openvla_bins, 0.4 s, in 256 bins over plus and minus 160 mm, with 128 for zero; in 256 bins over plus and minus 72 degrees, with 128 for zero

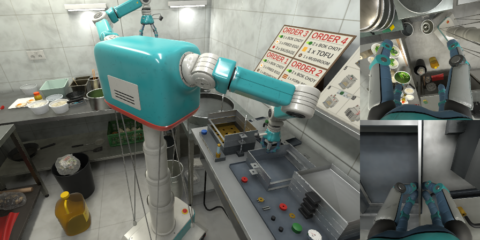R 457 153 1041, 3 86 51, 53 -45 72, 13, tips 0 -12 123, 12 0 124, 0 15 124, -13 0 123. L -203 -541 1312, 2 86 52, 76 32 -56, 126, tips 0 73 123, 73 0 123, 0 -73 123, -73 0 123. Base. Camera 746, -2 -86 -52

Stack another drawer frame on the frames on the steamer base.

128 128 128 128 128 128 9 128 125 129 129 128 129 128 123 128 126 128 128 128 128 128 128 128 128 255 128 128 128 128 128 128 128 128 128 128 128 128 128 128 128
